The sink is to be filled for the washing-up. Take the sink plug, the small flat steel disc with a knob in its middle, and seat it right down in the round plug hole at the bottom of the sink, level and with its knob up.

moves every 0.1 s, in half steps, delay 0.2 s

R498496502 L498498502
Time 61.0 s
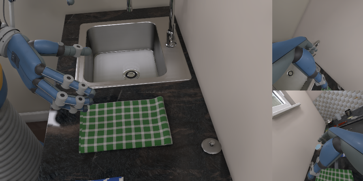C543 R456635416591540514513505401154t526483696i537667699m507668700r478668694e358534377 L446629530568539438433497426154t526517696i537333699m507332700r478331694e352547631

hold
Ri501500500m501500500r500484502
Ri503500500m502500500r500434490
Ri504500500m503500500r502407454 L496496501
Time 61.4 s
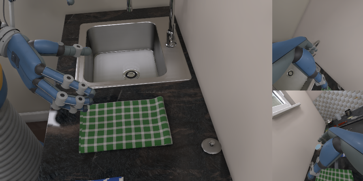C543 R456635416591540514513505401154t526483696i537667699m507668700r478665694e358534377 L446629530568539438433497426154t526517696i537333699m507332700r478331694e352547631

Rm503500500r504421417
Rr504464427
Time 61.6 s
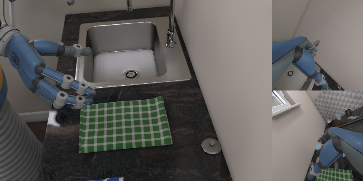C543 R456635416591540514513505401154t526483696i541667699m510668700r479583665e358534377 L446629530568539438433497426154t526517696i537333699m507332700r478331694e352547631

hold
Rr500500489
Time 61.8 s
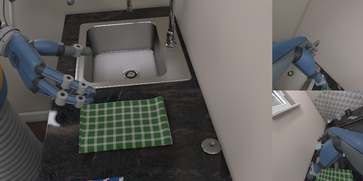C543 R456635416591540514513505401154t526483696i541667699m511668700r481564618e358534377 L446629530568539438433497426154t526517696i537333699m507332700r478331694e352547631

hold
R500502500498498502500
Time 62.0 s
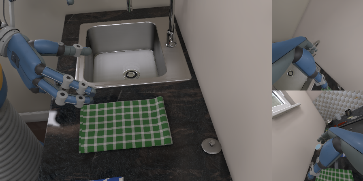C543 R456635416591540514513505401154t526482696i541667699m511668700r481564607e358534377 L446629530568539438433497426154t526517696i537333699m507332700r478331694e352547631

R507508497493494503500
R522518494489488506500
R537530489482482511500
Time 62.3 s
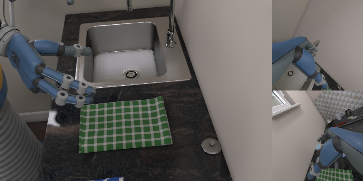C543 R456635416590540514514504401154t526482696i541667699m511668700r481564607e358534377 L446629530568539438433497426154t526517696i537333699m507332700r478331694e352547631

R548540485476478516500
R554544484474474517500
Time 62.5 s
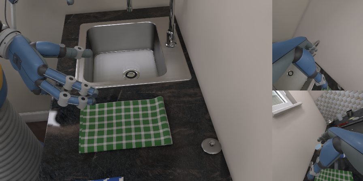C543 R460638415588544517519499402154t526482696i541667699m511668700r481564607e359535376 L446629530568539438433497426154t526517696i537333699m507332700r478331694e352547631

R556546485472472519500
R556546485472472519500
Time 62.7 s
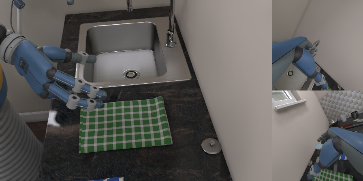C543 R464642414585548519525494403154t526482696i541667699m511668700r481564607e359536376 L446629530568539438433497426154t526517696i537333699m507332700r478331694e352547631

R556546485472474519500
R556546487472474519500
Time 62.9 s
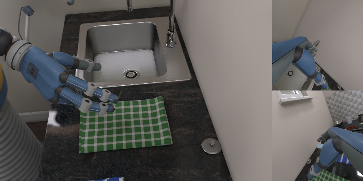C543 R470648413579556523537486408154t526482696i541667699m511668700r481564607e360537375 L446629530568539438433497426154t526517696i537333699m507332700r478331694e352547631

R558546487470474516500
R558546487470474516500
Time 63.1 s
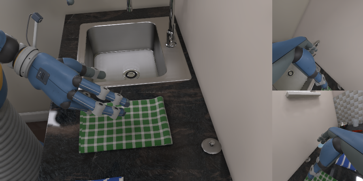C543 R474652412575561524543482411154t526482696i541667699m511668700r481564607e362538375 L446629530568539438433497426154t526517696i537333699m507332700r478331694e352547631

R558546487470474516500
R558546487472474519500
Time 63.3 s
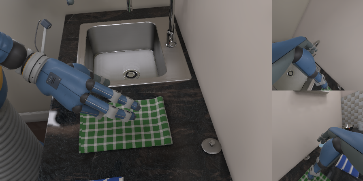C543 R481658410568569525554476419154t526482696i541667699m511668700r481564607e364539377 L446629530568539438433497426154t526517696i537333699m507332700r478331694e352547631

R557546489472474519500
R558546487470474516500
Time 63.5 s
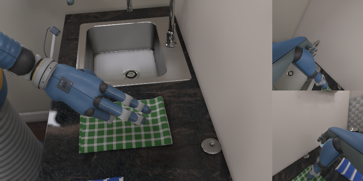C543 R486663409562575524562473426154t526482696i541667699m511668700r481564607e367540379 L446629530568539438433497426154t526517696i537333699m507332700r478331694e352547631

R559544490470474516500
R559546490470474516500
